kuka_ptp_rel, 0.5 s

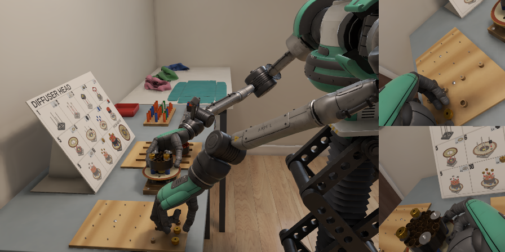R joints 42 25 -67 85 32 -17 84, 528 96 878, 1 86 -51, 100 -1 1, 44, tips 18 7 125, 16 88 126, 6 44 72, -10 41 64, -21 39 58. L joints 97 77 -127 111 38 -34 65, 460 338 849, 0 0 -100, -100 2 0, 24, tips 15 -27 124, 24 -67 125, 6 -67 125, -10 -40 66, -21 -40 59. Torso joints 311. Base. Camera 372 929 1296, 9 -94 -34, -100 -8 -2

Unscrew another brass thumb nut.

R: PTP_REL {A1 0.07, A2 -0.01, A3 -0.07, A4 -0.09, A5 0.10, A6 0.06, A7 -0.02}
L: PTP_REL {A1 4.50, A2 3.99, A3 5.06, A4 -3.30, A5 45.02, A6 3.59, A7 -64.33}
L: GRIP(24.8)
L: SET_index({index_x 0.0, index_y 0.1, index_z 1.0})
L: SET_little({little_x -0.4, little_y 1.1, little_z 0.6})
